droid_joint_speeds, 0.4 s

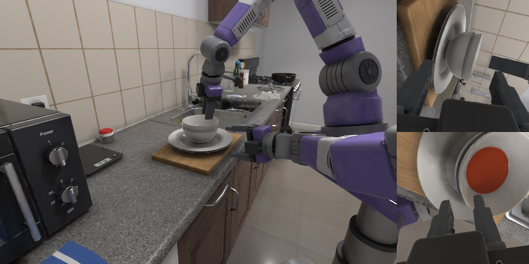R joints -1 18 -23 116 -45 43 13, 380 -392 1096, 0 -31 -95, 0 -95 31, 28. L joints 12 86 43 127 -17 -51 16, 347 -241 1045, 41 -88 -24, 10 -22 97, 75. Torso joints 355. Camera 609 294 1310, -25 -89 -37, -96 28 -1

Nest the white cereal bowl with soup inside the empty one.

[-0.16, -0.28, 0.09, -0.09, 0.10, 0.44, -0.08, 0.20, 0.00, 0.00, 0.00, 0.00, 0.00, 0.00, 0.00, 0.20, 0.000]
